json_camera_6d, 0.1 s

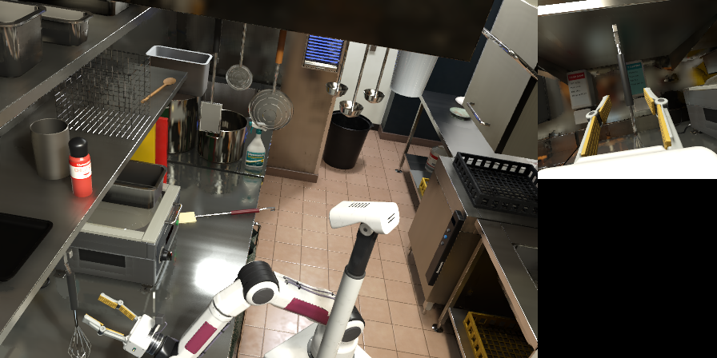R -492 375 1302, -84 -54 -10, 23 -50 83, 70. Camera 1342, 14 -83 -54
{"arm": {"position": [-0.492, 0.375, 1.302], "rotation": [0.498, -0.677, -0.542, 0.226, -0.502, 0.835], "gripper": 0.070}}

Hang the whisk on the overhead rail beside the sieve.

{"arm": {"position": [-0.498, 0.373, 1.303], "rotation": [0.497, -0.678, -0.542, 0.225, -0.503, 0.835], "gripper": 0.070}}
